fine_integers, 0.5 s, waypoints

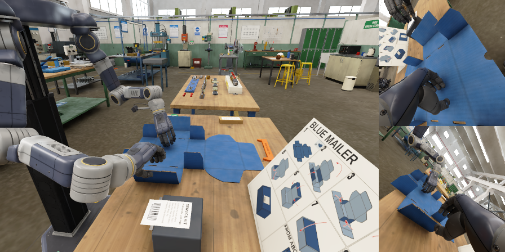R 510 -264 910, 27 49 -83, 2 86 51, 29, tips 15 25 124, 21 69 125, 4 69 125, -12 70 122, -27 72 109. L 474 54 822, 16 24 -96, -35 92 17, 30, tips 15 -24 124, 21 -68 125, 4 -70 125, -13 -70 122, -27 -72 109. Base. Camera 681 -725 1262, -11 91 -41, 99 11 0
50990,-26407,91034,1275,27790,7632,2945,1475,2477,12388,2086,6939,12521,398,6905,12526,-1213,6962,12178,-2745,7191,10911,47383,5402,82216,-4995,28758,3128,2973,1483,-2407,12412,2071,-6792,12464,407,-6968,12511,-1267,-6989,12191,-2741,-7193,10943,0,0,0

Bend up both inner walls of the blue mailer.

50976,-24447,87089,1281,27787,7624,2965,1456,2448,12392,2083,6947,12519,397,6898,12529,-1215,6955,12181,-2740,7146,10926,47329,5513,81427,-4989,28808,3168,3085,1456,-2474,12485,2136,-7030,12605,407,-6962,12515,-1270,-6984,12194,-2734,-7178,10942,2,0,1
